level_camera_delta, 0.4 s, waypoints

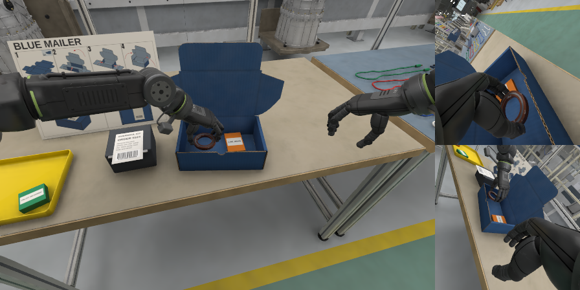R 268 287 313, -4 100 4, -77 -6 64, 43, tips 13 11 104, 18 67 105, 3 67 105, -10 68 102, -23 70 92. L -37 389 411, -4 99 11, -97 -1 -23, 56, tips 14 -6 104, 17 -75 105, 3 -74 105, -10 -68 102, -23 -70 92. Base. Head 0 45. Camera 473, 0 71 71, 100 0 0

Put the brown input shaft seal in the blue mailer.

R499500500500500500501t500500500i500501500m500500500r500500499 L502561499501501499485t500478498i499514499m500508500r500500500l500500500 B500500500
